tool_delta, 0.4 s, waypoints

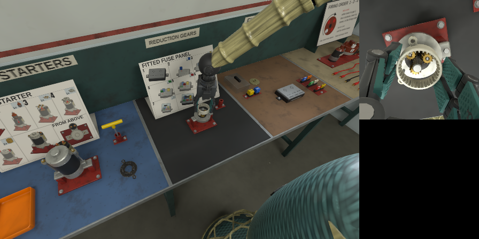R 113 603 583, 0 100 0, 100 0 -8, 58. Camera 730, 0 77 64, 100 1 0

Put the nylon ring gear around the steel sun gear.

R499499521500500500490
